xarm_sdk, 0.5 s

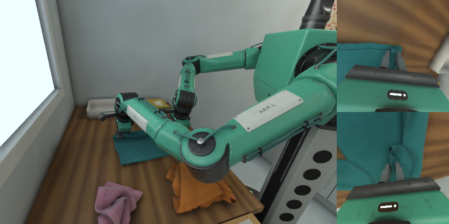R 489 47 810, 14 -22 -97, 55 -79 26, 17. L 741 130 807, 33 -21 -92, 53 -77 36, 18. Base. Camera 439 717 1227, 13 -90 -41, -98 -17 8
right.set_servo_cartesian([489.0, 47.1, 809.6, 164.9, 0.3, 34.6])
right.set_gripper_position(128)
left.set_servo_cartesian([741.1, 130.1, 807.2, 158.4, -8.1, 37.9])
left.set_gripper_position(141)
base.move(0.0, 0.0, 0.0)

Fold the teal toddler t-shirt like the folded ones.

right.set_servo_cartesian([479.9, 61.3, 810.0, 171.8, 0.1, 34.6])
left.set_servo_cartesian([732.6, 143.2, 808.0, 168.7, -8.6, 36.5])
